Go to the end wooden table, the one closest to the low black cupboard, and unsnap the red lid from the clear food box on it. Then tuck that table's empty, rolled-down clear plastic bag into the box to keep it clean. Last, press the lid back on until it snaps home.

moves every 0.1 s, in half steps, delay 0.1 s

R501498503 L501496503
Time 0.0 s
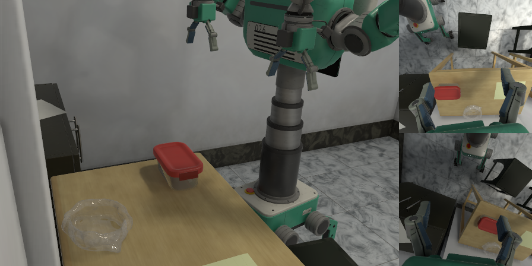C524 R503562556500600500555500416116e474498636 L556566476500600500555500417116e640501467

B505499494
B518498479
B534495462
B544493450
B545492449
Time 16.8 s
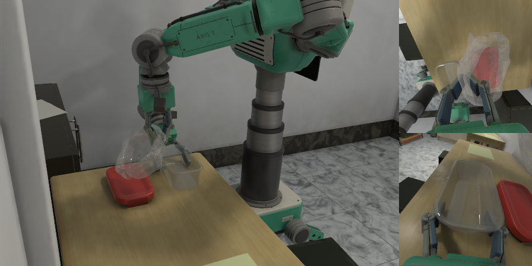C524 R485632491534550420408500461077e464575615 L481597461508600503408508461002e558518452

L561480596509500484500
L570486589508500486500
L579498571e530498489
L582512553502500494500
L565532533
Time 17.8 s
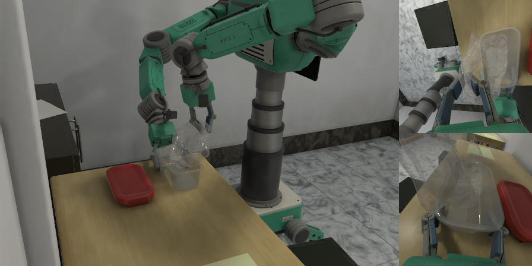C524 R485632491534550420408500461077e465575615 L507604487520598508410522462002e566516450

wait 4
L500498500
hold
hold
hold
L494508500499500502500
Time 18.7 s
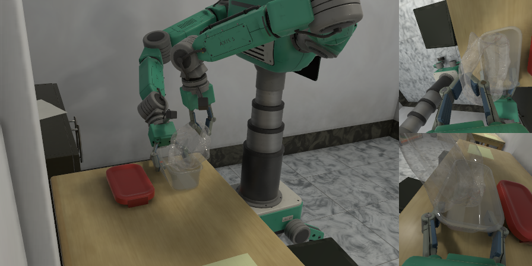C524 R485632491534550420408500461077e465575615 L507605487520598508410522462002e566517450

L483522495498500506500
L470534490496500511500e481524499
L458536485493500517500
L451534482493500519500
L449532482493500519500
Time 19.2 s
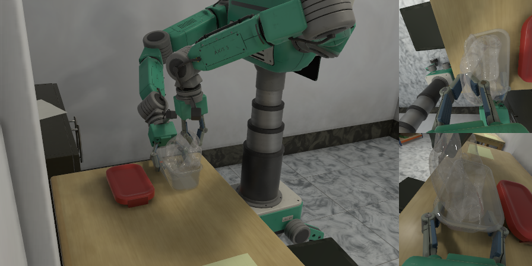C524 R485632491534550420408500461077e465575615 L499612484512599505409513461002e562520450

L451528482493500517500
L457526483494500515500
L472532489496500511500
L489538496e486530498
L501542503
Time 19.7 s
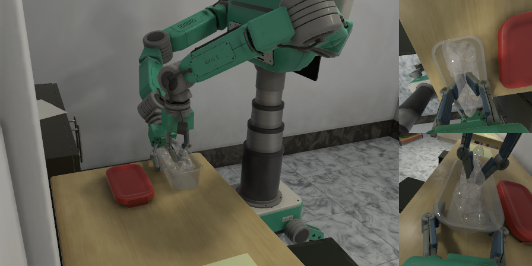C524 R485632491534550420408500461077e465575615 L489621480501600500408501461002e557523452

L503542503
L503534503
L505526504500500500511
L505514504
hold
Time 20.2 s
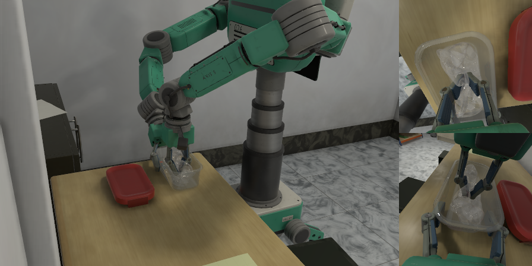C524 R485632491534550420408500461077e465575615 L490631480501600500408501461002e554528452

hold
hold
hold
L499494502
L499484502
L499472502499500502508
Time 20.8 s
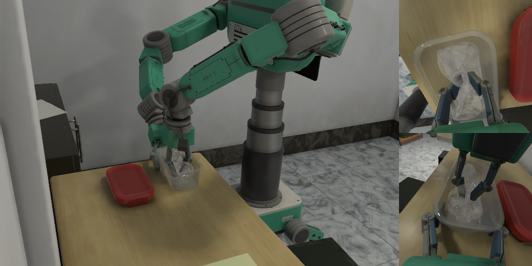C524 R485632491534550420408500461077e465575615 L490631480501600500408501461014e553529452

L499466502
L500470500500498500515
L499482502
hold
hold
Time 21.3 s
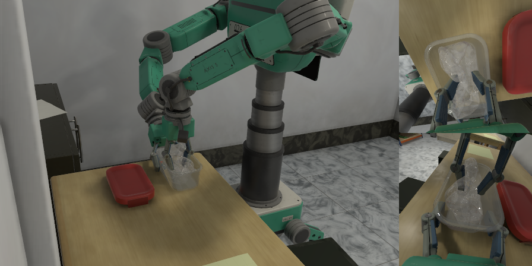C524 R485632491534550420408500461077e465575615 L489625480500600500408500460029e555525451

L502496501
L502484501e503506497
L501470503
L501458503
L501450503
L501446503
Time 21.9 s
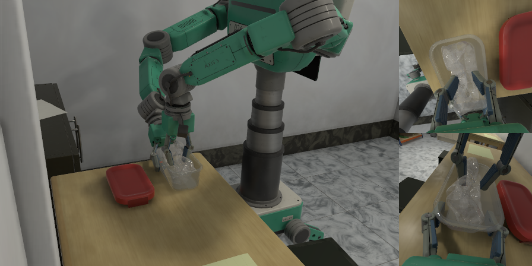C524 R485632491534550420408500461077e465575615 L489621480500600500408500460029e557524451

L501450503
L499460502
L499472502
L501486503
hold
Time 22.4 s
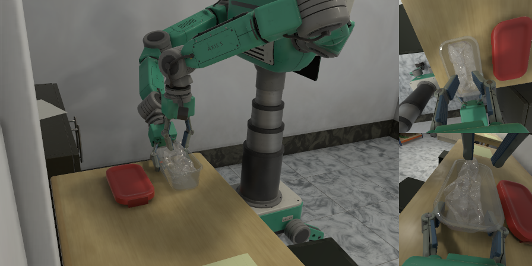C524 R485632491534550420408500461077e465575615 L489610480500600500408500460029e560519451

L501496503
hold
L497496501500500500540
L483498493500500500540e487514501
L463500485500500500540e474516507
L441502476500500500540e455520514
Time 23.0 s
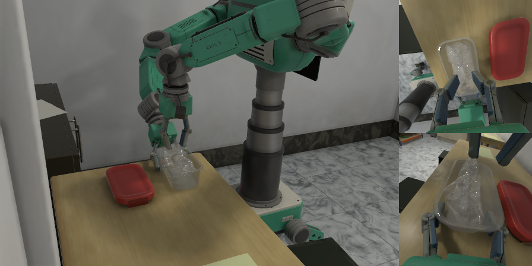C524 R485632491534550420408500461077e465575615 L487610479500600501408501460030e559519452

L426502470500500500540e444522521
L421506466497500501540e438528525
L421512466499502502540
L432520470499500502540
L445528476499500502538
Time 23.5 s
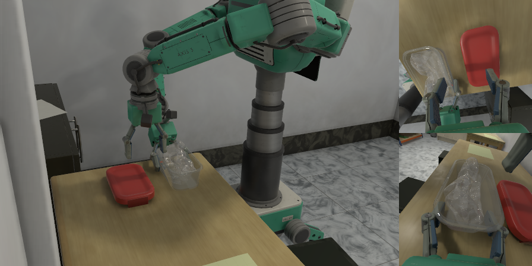C524 R485632491534550420408500461077e464575615 L468613470501600501408501461089e546524457

L459528484
L470522488
L484510496
hold
hold
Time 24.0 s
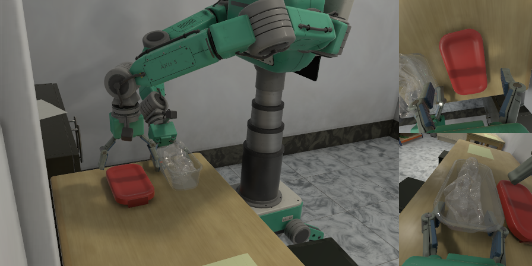C524 R485632491534550420408500461077e464575615 L459619466500600501408501461116e537531461

hold
L502510501
L502526501
L501542503
L501548503e485538505
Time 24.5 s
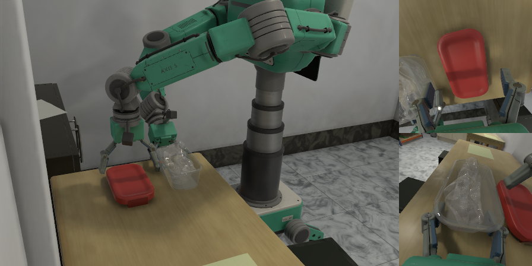C524 R485632491534550420408500461077e464575615 L459622466500600500408500461116e537532461

L501546503e488540504
L501538503e490534504
L501526503e489524506
L503518503e491518505
L501506503e494512504
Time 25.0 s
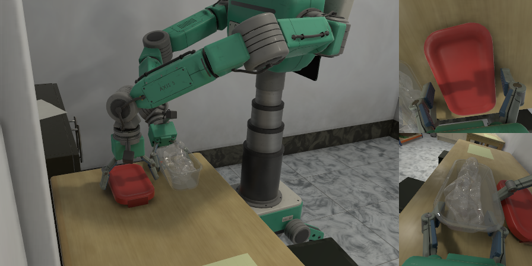C524 R485632491534550420408500461077e464575615 L459633466500600501408500461116e535539462

Le495512502
hold
L501496503500500500460
L503496503500500500460
L503496503500500500460
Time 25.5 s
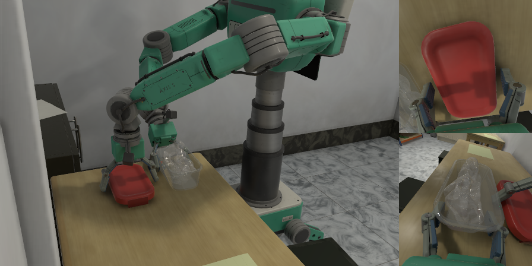C524 R485632491534550420408500461077e465575615 L459634466500600501408500461116e535540462

L502496501498500499460
L502496501498500499460
L502496501500500500490
L501498503500500500490
L501498503500500500490
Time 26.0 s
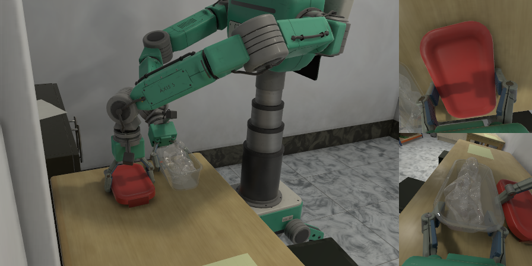C524 R485632491534550420408500461077e465575615 L459634466500600501408500461098e535540462

hold
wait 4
L503480503
L504458501
L510430502
L523414503
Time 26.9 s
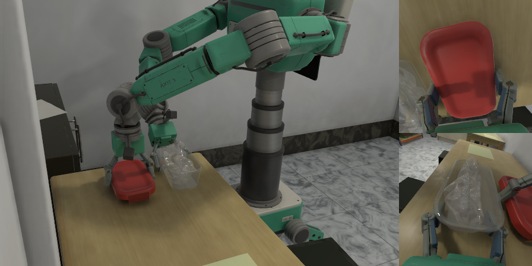C524 R485632491534550420408500461077e465575615 L459629466500600500408500461098e535538462

L544410509503500499500e547454474
L565422515508500497500
L586450526517500494500
L598472535522500494500
L589496540520500493500e563506467
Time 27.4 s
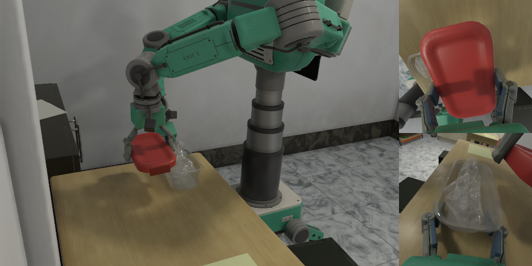C524 R485632491534550420408500461077e465575615 L474612470502600508408505461098e549526454

L571510544513500494500e541514478
L546520540
L529520535
L513520527
L507522520
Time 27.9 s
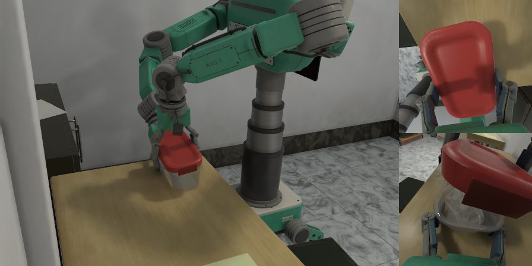C524 R485632491534550420408500461077e464575615 L488616479504599515408510461098e560526449

L504518512
L503514510
L504506510
L507502516497500501500
L506498513495500502500
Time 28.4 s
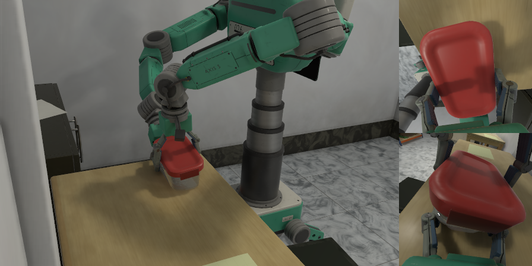C524 R485632491534550420408500461077e464575615 L489620482504599515408510461098e558528450

L504500510491500505500
L503504508487500506500
L502506505485500505500
L502506505485500505500
L501508503487500506500
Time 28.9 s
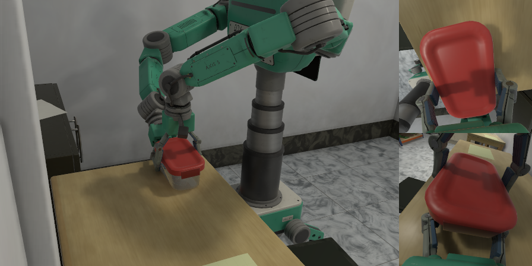C524 R485632492534549420408500461077e464576615 L489622483500600505408502460098e557525451

L500508500490500504500e493506501
L500510500
L500510500
L500512500
hold
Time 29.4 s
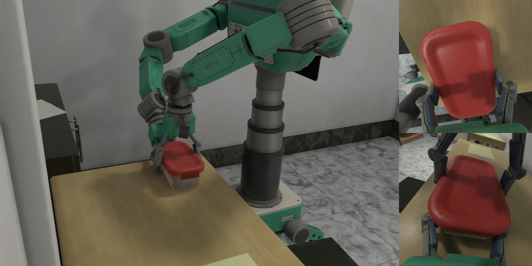C524 R485632492534550420408500461077e465575615 L489624482498600500408498460098e556525451

hold
L502506501
R500496500500500500538 L502502501500500500518
hold
hold
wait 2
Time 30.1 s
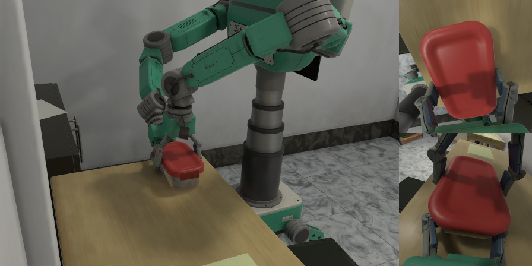C524 R485632491534550420408500461079e465575614 L489624482498600500408498460109e556525451

hold
R501496509 L501490503
R492490525 L503464499
R485482543 L504432495
R475470561e460472551 L506406491e536468495
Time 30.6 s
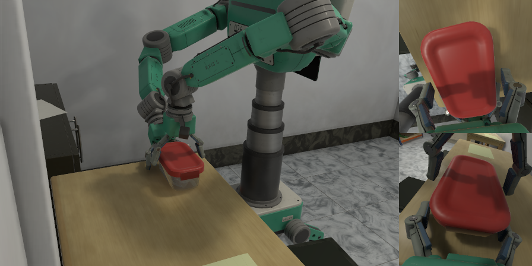C524 R485632493534550420408500461116e463575616 L489622482498600500408498460116e556524451

R473464573e456466560 L506394490e539468494
R472454570e458460561 L506400490e534470496
R475448563e464458557 L505416493e526474500
R479450552e473460545 L503450497
R485456543
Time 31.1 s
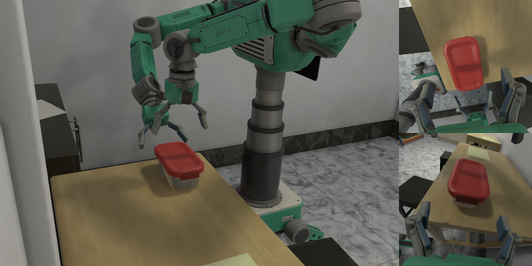C524 R478623509533550420408500461116e452564631 L491599479497600500408498460116e566515450

R492472525
L501498503
hold
hold
hold
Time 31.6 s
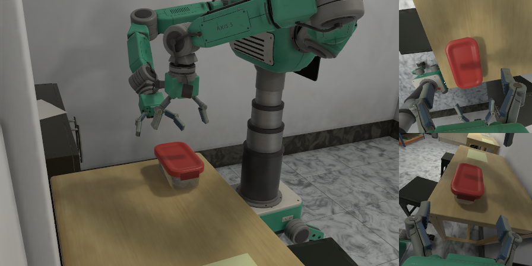C524 R475617514534550420408500461116e449558636 L491597479498600500408498460116e567515450

hold
hold
hold
hold
hold
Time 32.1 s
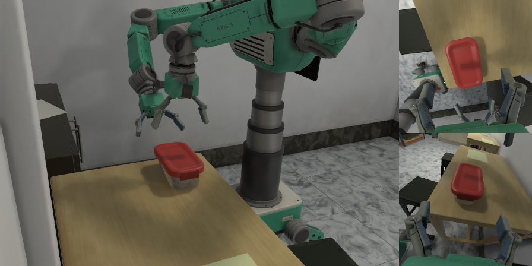C524 R475617514534550420408500461116e450558636 L491597479498600500408498460116e567514450

hold
hold
hold
hold
hold
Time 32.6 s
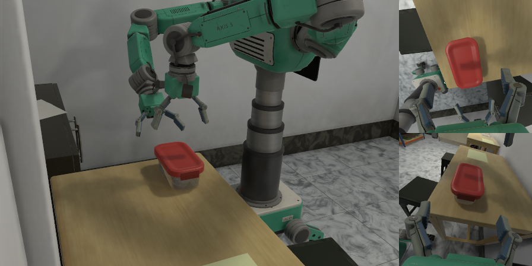C524 R475617514534550420408500461116e450558636 L491597479498600500408498460116e567514450

done
